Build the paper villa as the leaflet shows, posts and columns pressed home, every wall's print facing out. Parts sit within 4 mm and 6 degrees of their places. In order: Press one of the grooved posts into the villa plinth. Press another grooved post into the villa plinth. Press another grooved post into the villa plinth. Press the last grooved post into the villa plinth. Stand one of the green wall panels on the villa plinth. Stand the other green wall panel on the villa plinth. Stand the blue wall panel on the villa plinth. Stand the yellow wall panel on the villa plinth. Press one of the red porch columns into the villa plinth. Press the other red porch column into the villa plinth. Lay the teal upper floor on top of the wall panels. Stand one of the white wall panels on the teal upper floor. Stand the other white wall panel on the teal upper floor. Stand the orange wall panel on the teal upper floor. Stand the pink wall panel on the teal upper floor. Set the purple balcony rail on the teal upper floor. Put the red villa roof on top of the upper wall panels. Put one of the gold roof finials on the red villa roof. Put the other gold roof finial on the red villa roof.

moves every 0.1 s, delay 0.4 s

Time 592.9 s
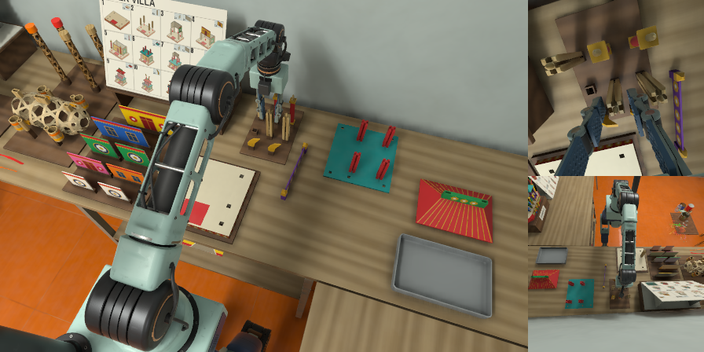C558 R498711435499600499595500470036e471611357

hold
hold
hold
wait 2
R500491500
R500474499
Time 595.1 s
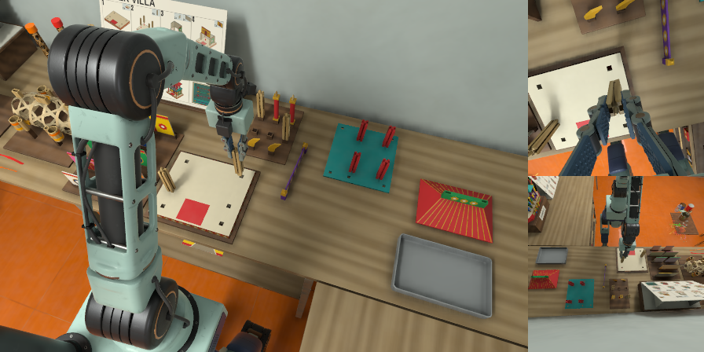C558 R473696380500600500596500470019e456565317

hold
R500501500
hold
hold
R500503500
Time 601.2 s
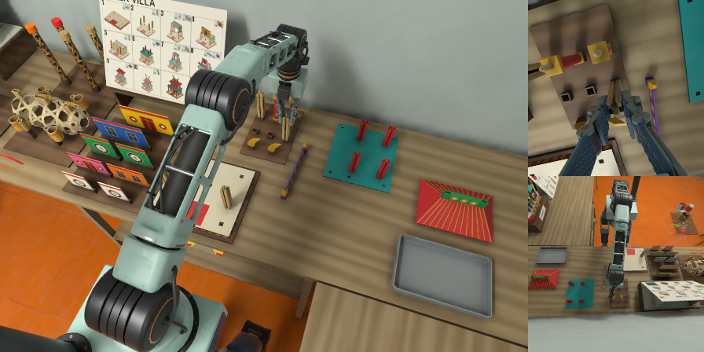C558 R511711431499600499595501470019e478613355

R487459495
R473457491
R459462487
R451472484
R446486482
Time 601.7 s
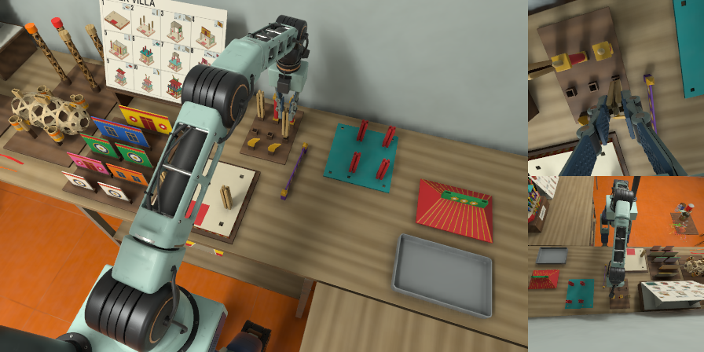C558 R509700430499600500595501470019e476606353

R443497481
R442505481e469480488
R442509482
R443512482
R444513481
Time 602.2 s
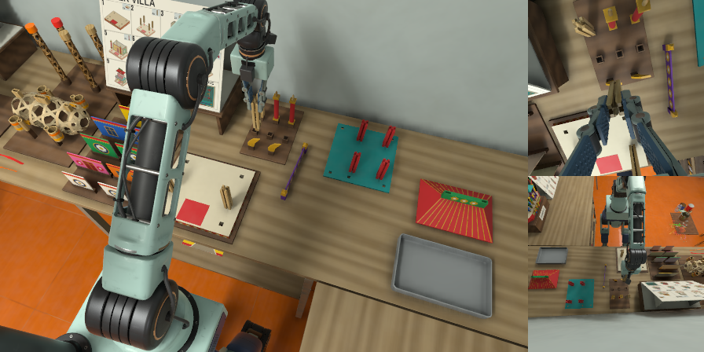C558 R482688422499600500595500470019e461586344

R443513481
R444513482
R449514483
R456516485
R471517490
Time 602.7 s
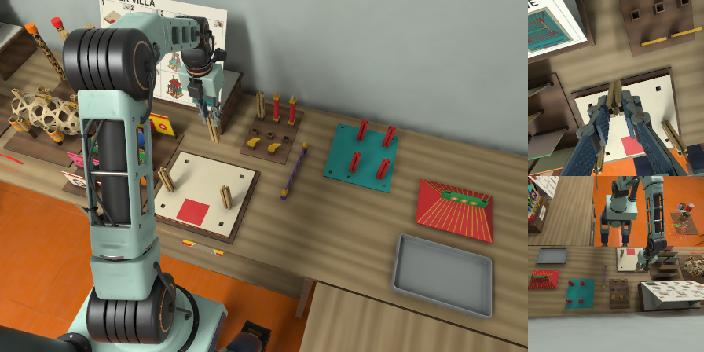C558 R450695413499600499595500470019e446579339

R487516496
R497511499
hold
hold
R500503500
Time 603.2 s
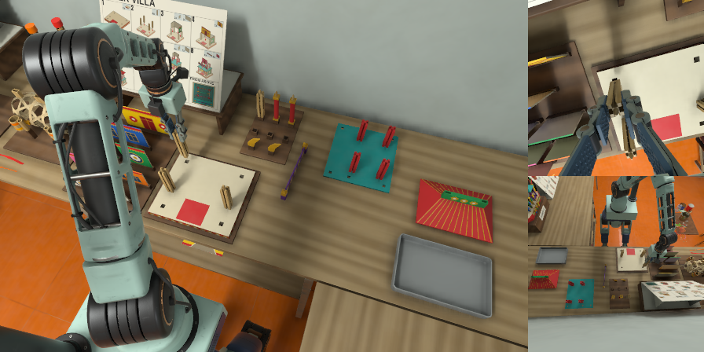C558 R431703408500600499595500470019e437580339

R501507501
R501511501
R500512500
R500513500
R500513500
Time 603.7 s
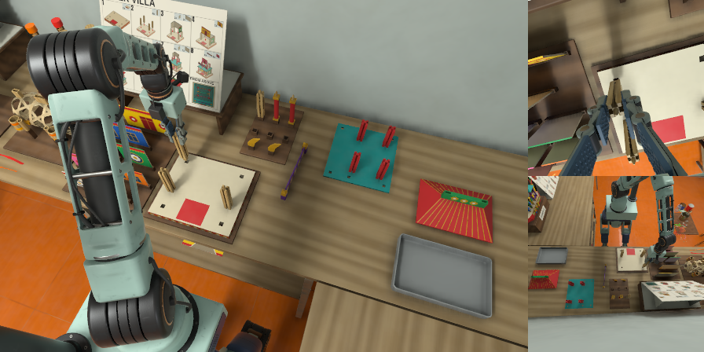C558 R431706408499600499595500470019e437581340

R500513500
R500511500
R500510500
R500511500
R500507500
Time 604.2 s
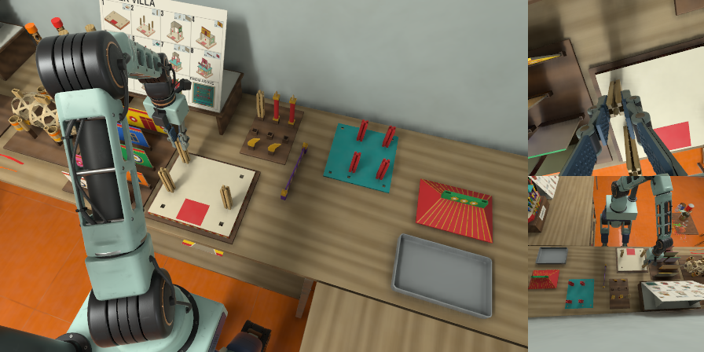C558 R431712408499600499595500470019e437584343

R500502500
hold
R500501500
hold
hold
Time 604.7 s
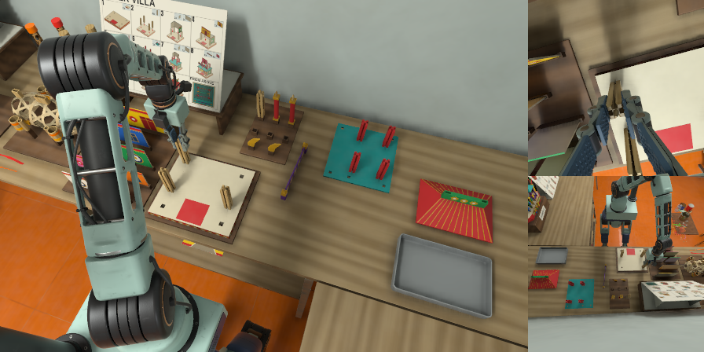C558 R431713408499600499595501470019e437584343

R500501500500500500517
hold
hold
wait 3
R500495500
R500485500
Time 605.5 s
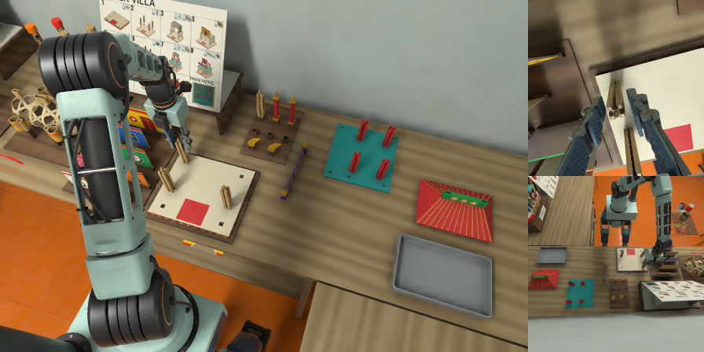C558 R431713408499600499595501470036e437585343

R501470500
R502454502
R510448508
R523451519501500500500
R534459529502500499500
R539464534503500499500
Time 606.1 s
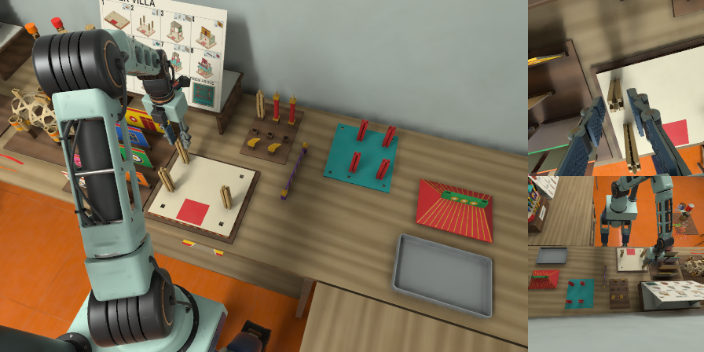C558 R431704408499600500595501470036e438579338

R540467535504500499500
R541468534504501498500
R541467535505501498500
R541467536505500498500
R541477536505500498500
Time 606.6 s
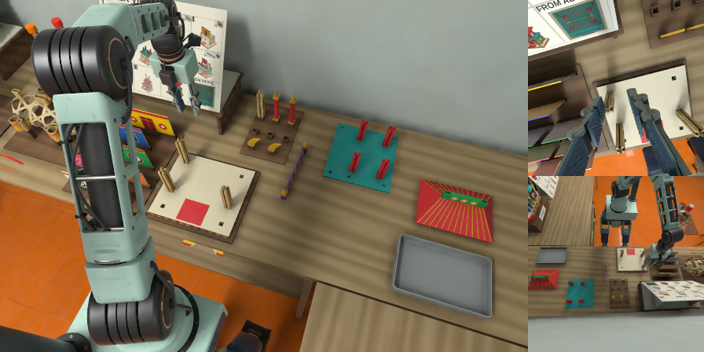C558 R446679421500600504595501470036e445578337

R543492537506500498500
R540513535505500499500
R535535530504500499500
R529549526504500499500
R526554524
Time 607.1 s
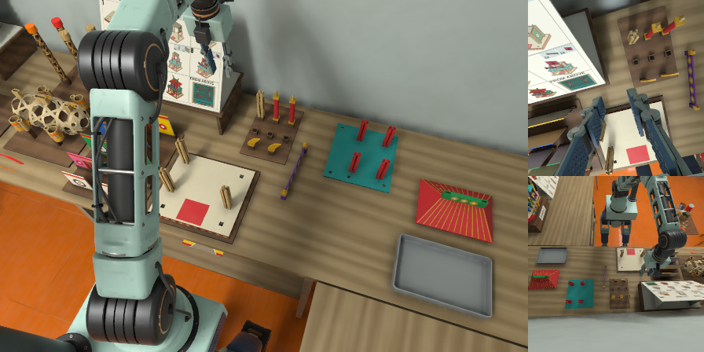C558 R469664439503599512595500470036e455587346

R520555519503500499500
R512557512
R505553506
R501545502
R499533500
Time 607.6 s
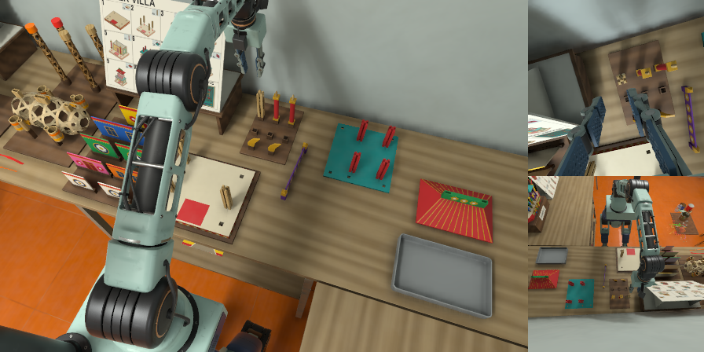C558 R488685453505598517595501470036e464607357

R499522500
R499513500
hold
hold
hold
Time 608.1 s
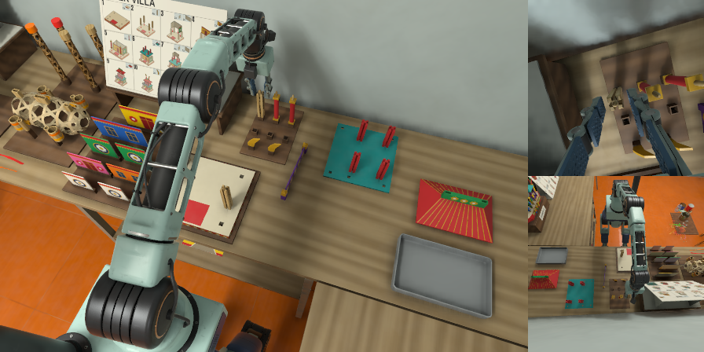C558 R490708455505598519595500470036e465616361

hold
R500500500500500500464
hold
hold
hold
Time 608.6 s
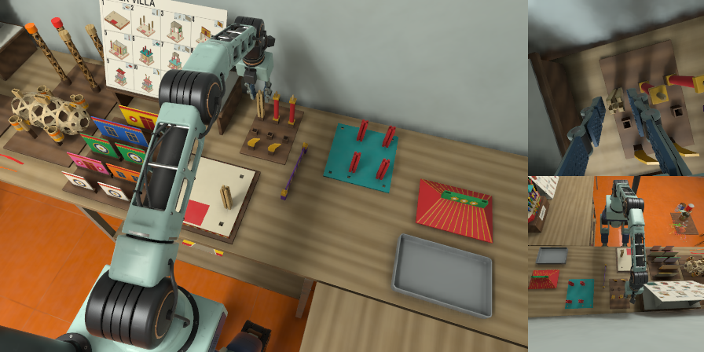C558 R490710455505598519595500470036e465616361

hold
hold
R500498500
R500485500
R500471498
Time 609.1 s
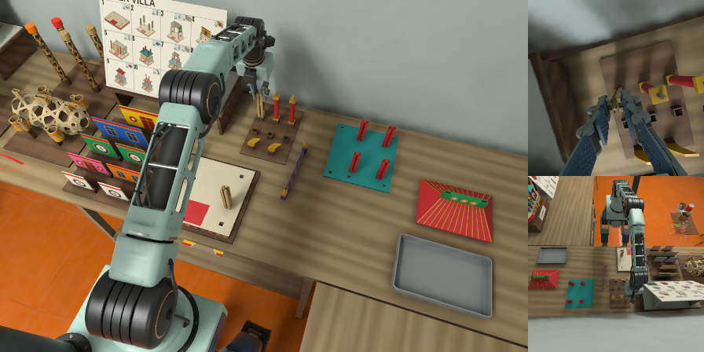C558 R490710455505598519595501470019e465616361

R498461485
R495460470
R491466457
R490476449
R490483445
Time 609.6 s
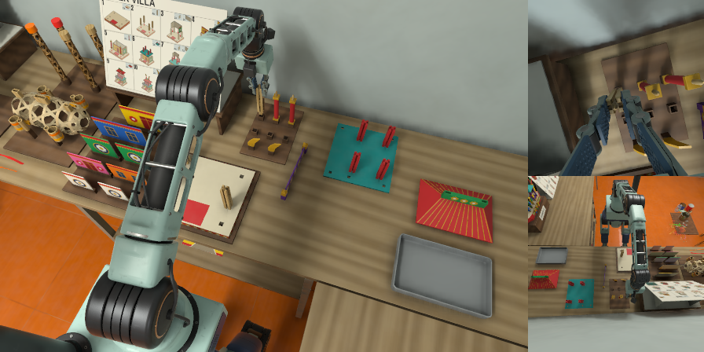C558 R489700453506598519595501470019e464608357

R490488444
R489498444
R489508444
R489517445
R490522448
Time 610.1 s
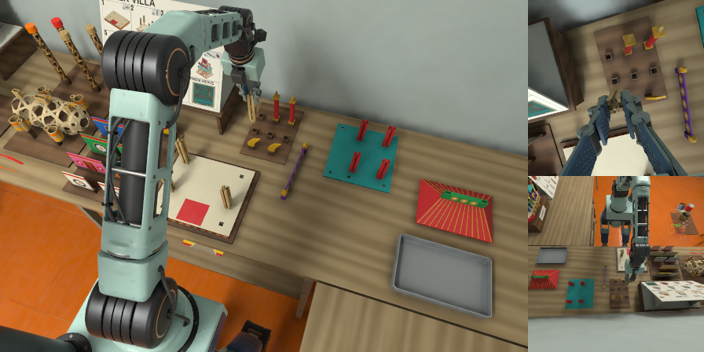C558 R483687426506598520595501470019e459578337

R491526455
R493526465
R496523481
R499518494
R500510499
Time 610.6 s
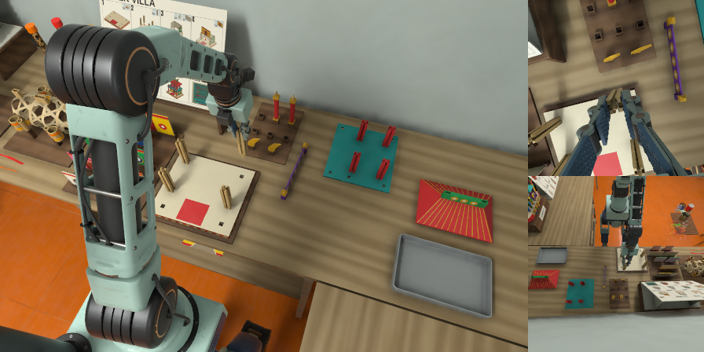C558 R477696398506598520595500470019e455568322

hold
hold
hold
R501504500
R501507500
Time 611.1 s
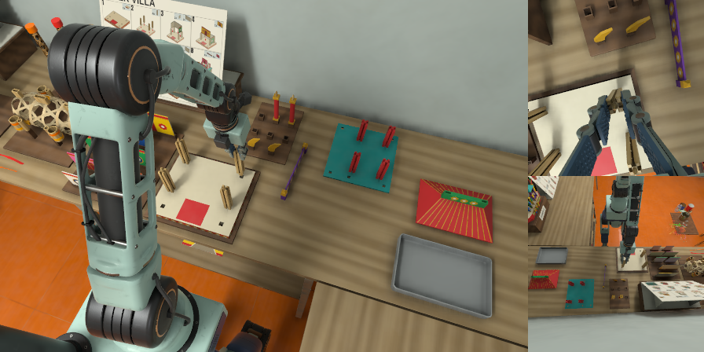C558 R475704393506598519595500469019e456569324

R500510500
R500511500
R500513500
R500513500
R500513500
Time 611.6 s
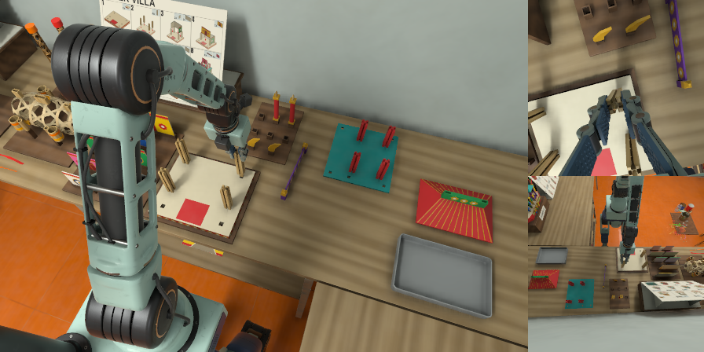C558 R476706393506598519595500469019e456570326

R500511500
R500511500
hold
R500508500
R500505500
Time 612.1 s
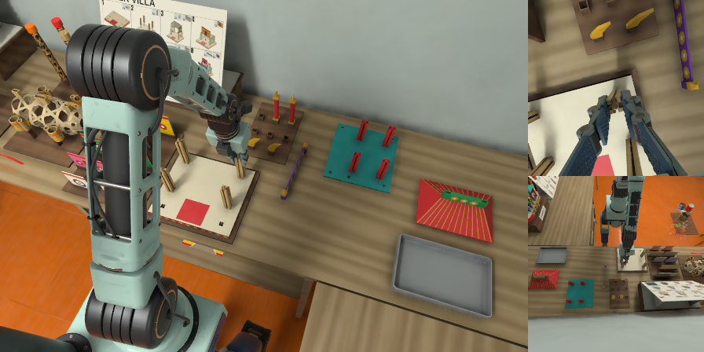C558 R476711393506598519595500470019e457572330

hold
R500504500
hold
hold
R500501501500500500500
